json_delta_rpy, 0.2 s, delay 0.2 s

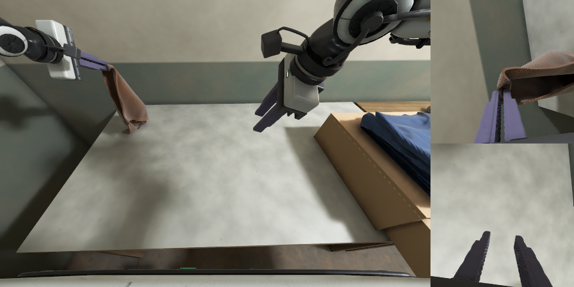R 461 -124 1077, 34 20 -92, 93 -20 30, 42. L 702 405 1129, 84 -4 -54, -54 2 -84, 6. Base. Head 0 49. Camera 148 0 1333, 66 0 -75, 0 -100 0

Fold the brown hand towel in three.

{"right": {"position": {"x": 7.9, "y": -0.6, "z": 6.8}, "rotation": {"roll": 5.0, "pitch": -1.4, "yaw": -1.5}, "grip": 0.30}, "left": {"position": {"x": -2.0, "y": -20.1, "z": 26.7}, "rotation": {"roll": 0.1, "pitch": -0.4, "yaw": -1.3}, "grip": 0.06}}
